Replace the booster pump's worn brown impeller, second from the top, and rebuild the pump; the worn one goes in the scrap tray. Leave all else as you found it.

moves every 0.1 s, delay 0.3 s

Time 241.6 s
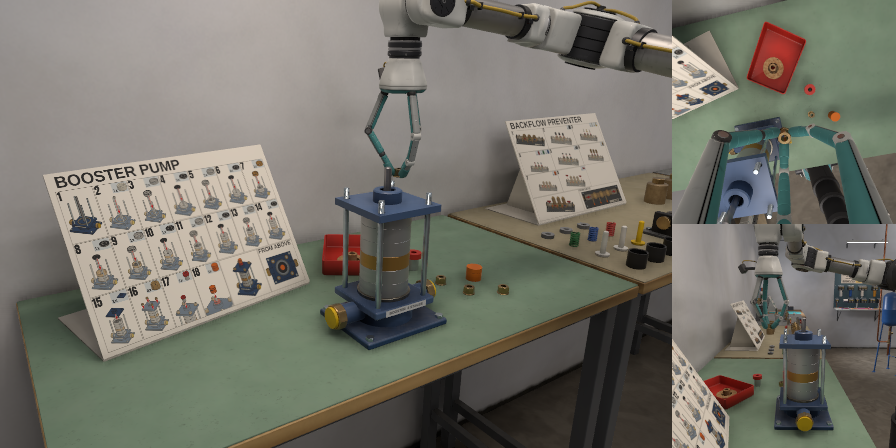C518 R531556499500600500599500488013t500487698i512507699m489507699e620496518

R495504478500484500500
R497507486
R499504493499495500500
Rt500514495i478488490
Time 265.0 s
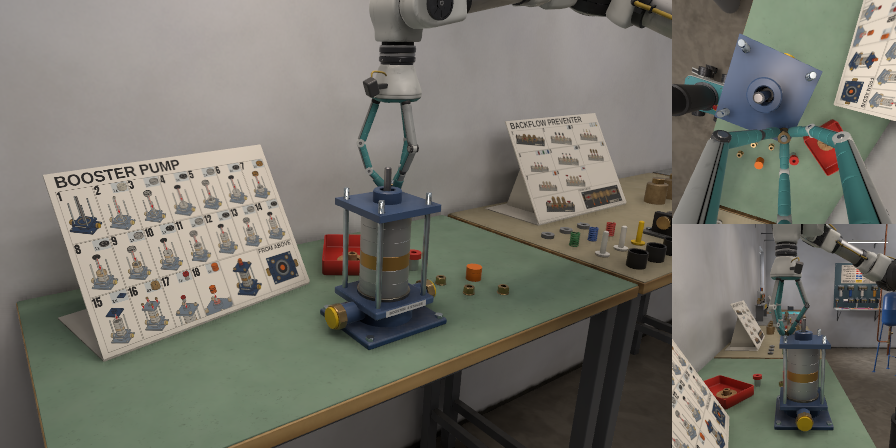C518 R526559483500600500459500591014t500487698i511507699m489507698e615473505

hold
hold
Rt500507498i490494496m510493496
Rt500501500i500500501m501500500
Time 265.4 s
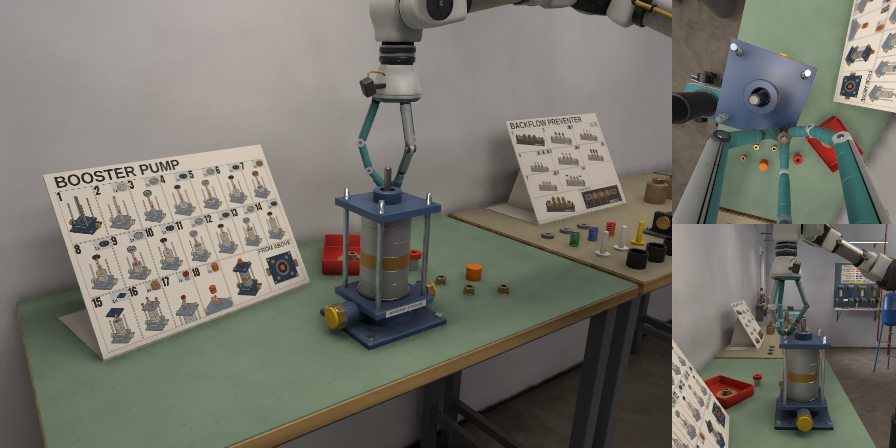C518 R526559483500600500464500593014t500487698i511507699m489507698e615473504

Rt500499500i501500500m499501500
Rt500498500i501501500m499501500
R500499498t500498499i501500499m498500499
Rt500497500i502501500m498500500
Ri503501500m497501500
Ri502501500m498501500
R500495499t500498500i503501500m498501500e500497498
R500489499t500497500i502501500m498501500
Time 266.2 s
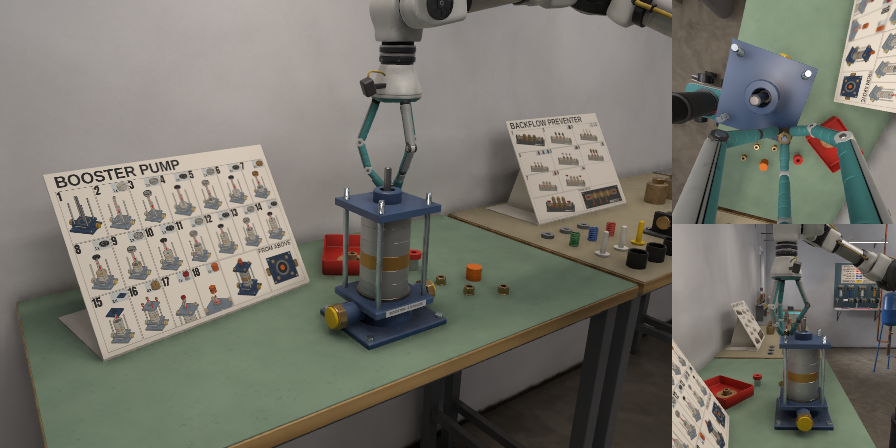C518 R526559483500600500464500593020t500484698i514508699m486509698e615473504

R501482499500496500500t500497501m498501501
R502476499500488500500
R505475502500478500500t500500501i498499500m502498500
R510479507500468500500t500507498i491495497m509494497e510501510
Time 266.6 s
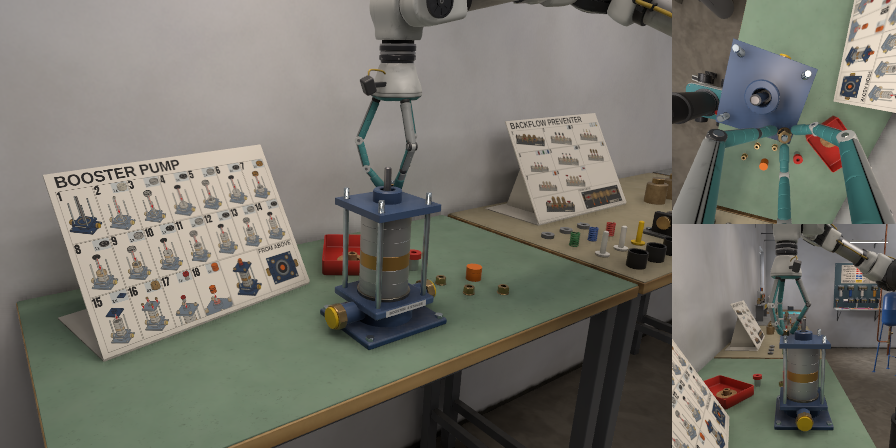C518 R526558483500600500464500593026t500481698i517510699m484510699e615472504

R516488511500461500500t500501500i500500501m500499500e515505516
R522497516500458500500m497502501e521509522
R527508520500458500500t500496501e524515527
R531518524500458499500i502501500e528520530
